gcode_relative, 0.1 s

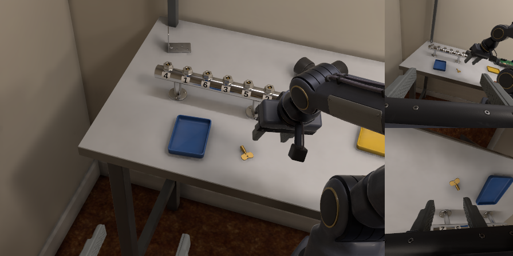R 246 -344 100, 29 -29 -91, 91 38 17, 48. L 360 47 255, 9 -98 -18, -99 -12 13, 110. Camera 185 394 894, 20 -65 -73, -95 -31 2

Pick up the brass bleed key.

T1 G91 G1 X3.2 Y3.5 Z-2.4 A-4.2 B0.5 C5.5 S48.3
